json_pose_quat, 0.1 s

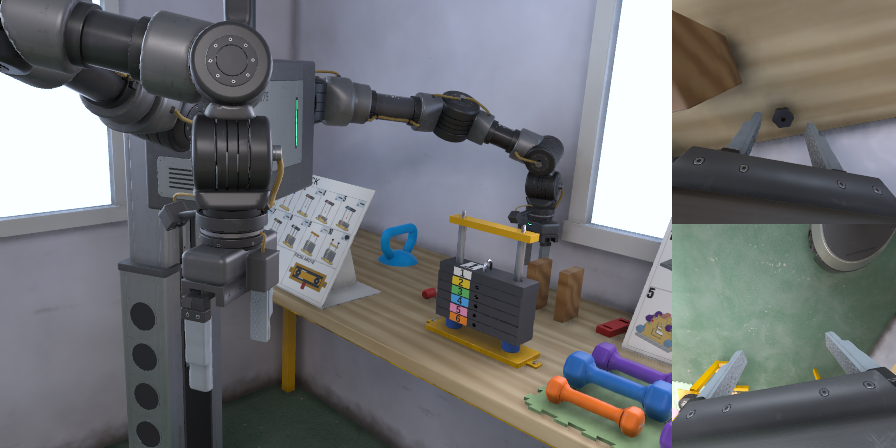R 353 -550 1015, 0 0 -100, 0 100 0, 110. L 602 523 833, 0 1 -100, -60 80 1, 59. Base. Camera 657 -1067 1308, -34 91 -25, 93 36 3
{"right": {"position": [0.353, -0.550, 1.015], "rotation": [0.000, 0.000, -1.000, 0.000], "gripper": 0.110}, "left": {"position": [0.602, 0.523, 0.833], "rotation": [0.001, -0.314, 0.949, 0.003], "gripper": 0.059}, "base": [0.000, 0.000, 0.000]}

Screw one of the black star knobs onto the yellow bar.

{"left": {"position": [0.603, 0.526, 0.829], "rotation": [0.001, -0.294, 0.956, -0.001]}}
